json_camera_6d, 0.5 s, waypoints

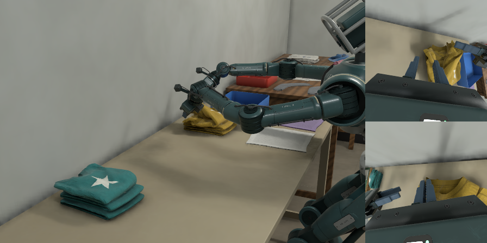R 42 -98 2121, -71 70 -12, 1 18 98, 3. L 25 -41 1982, -20 41 89, 66 -61 44, 36. Base. Camera 676, 0 -95 -30
{"right": {"position": [0.042, -0.098, 2.121], "rotation": [-0.709, -0.693, 0.132, 0.009, 0.178, 0.984], "gripper": 0.003}, "left": {"position": [0.025, -0.041, 1.982], "rotation": [-0.725, -0.673, 0.149, 0.659, -0.614, 0.436], "gripper": 0.036}, "base": [0.000, 0.000, 0.000]}

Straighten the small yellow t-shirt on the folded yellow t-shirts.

{"right": {"position": [0.045, -0.101, 2.121], "rotation": [-0.715, -0.687, 0.134, -0.013, 0.205, 0.979], "gripper": 0.002}, "left": {"position": [0.025, -0.041, 1.981], "rotation": [-0.726, -0.671, 0.148, 0.656, -0.613, 0.440], "gripper": 0.036}, "base": [0.000, 0.000, 0.000]}
